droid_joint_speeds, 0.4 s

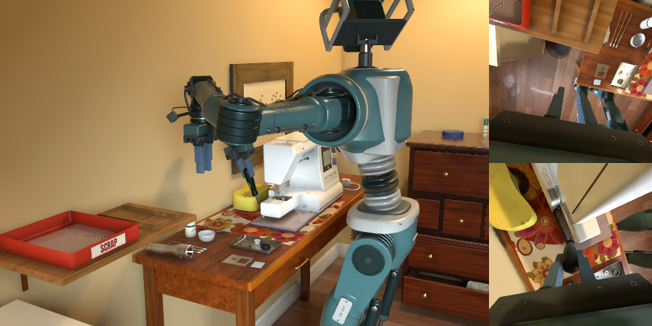R joints 83 24 -97 66 -89 97 -39, 513 -192 949, -27 -18 -95, -96 17 24, 25. L joints 91 77 -79 123 96 -99 46, 359 328 1095, 1 0 -100, 1 -100 0, 24. Torso joints 471. Base. Camera -365 1397 1382, 48 -85 -21, -87 -49 -2

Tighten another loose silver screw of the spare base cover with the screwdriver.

[-0.01, -0.01, 0.02, -0.02, -0.02, 0.01, -2.08, 1.00, 0.00, 0.00, 0.00, 0.00, 0.00, 0.00, 0.00, 0.77, 0.000, 0.000, 0.000, 0.000]
